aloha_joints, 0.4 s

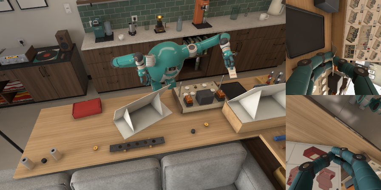R joints 141 119 -76 119 118 -99 -77, 389 -375 1018, 22 15 -97, -40 91 5, 0, tips 0 -4 145, 12 4 146, -12 5 146. L joints 100 109 -40 123 -94 58 40, 561 292 1068, 80 -21 -56, 54 -15 83, 0, tips 0 6 146, 12 -8 146, -12 -6 147. Torso joints 325. Base. Camera 1352 -727 1854, -70 22 -68, 36 93 -7
[1.751, 1.899, -0.705, 2.155, -1.645, 1.004, 0.691, 0.00, 0.000, 0.006, 0.146, 0.012, -0.008, 0.146, -0.012, -0.006, 0.147, 2.463, 2.075, -1.318, 2.076, 2.061, -1.733, -1.347, 0.00, 0.000, -0.004, 0.145, 0.012, 0.004, 0.146, -0.012, 0.005, 0.146, 0.325, 0.000, 0.000, 0.000]

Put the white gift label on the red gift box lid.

[1.769, 1.887, -0.672, 2.246, -1.672, 1.059, 0.799, 0.00, 0.000, 0.000, 0.143, 0.012, -0.004, 0.144, -0.012, -0.004, 0.146, 2.463, 2.076, -1.318, 2.077, 2.061, -1.733, -1.347, 0.00, 0.000, -0.002, 0.144, 0.012, 0.001, 0.145, -0.012, 0.004, 0.146, 0.325, 0.000, 0.000, 0.000]
